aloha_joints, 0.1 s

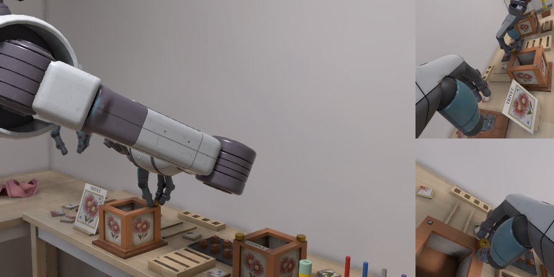R joints 73 19 -90 114 26 -94 91, 547 132 152, 2 0 -100, 100 2 2, 16, tips 20 40 153, 34 77 154, 9 77 154. L joints 133 111 -129 121 104 -51 -40, 434 473 271, 13 -12 -98, -71 68 -17, 36, tips 22 -30 153, 34 -86 155, 9 -86 154. Torso joints 561. Base. Camera -369 -1225 652, 63 76 -18, 77 -64 2
[2.325, 1.941, -2.251, 2.116, 1.819, -0.895, -0.690, 0.30, 0.022, -0.030, 0.153, 0.034, -0.086, 0.155, 0.009, -0.086, 0.154, 1.267, 0.332, -1.568, 1.987, 0.448, -1.639, 1.588, 0.13, 0.020, 0.040, 0.153, 0.034, 0.077, 0.154, 0.009, 0.077, 0.154, 0.561, 0.000, 0.000, 0.000]

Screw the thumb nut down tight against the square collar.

[2.324, 1.940, -2.252, 2.116, 1.819, -0.895, -0.690, 0.31, 0.022, -0.030, 0.153, 0.034, -0.086, 0.155, 0.009, -0.086, 0.154, 1.273, 0.345, -1.572, 1.992, 0.452, -1.596, 1.548, 0.13, 0.020, 0.041, 0.152, 0.034, 0.078, 0.154, 0.009, 0.078, 0.154, 0.561, 0.000, 0.000, 0.000]
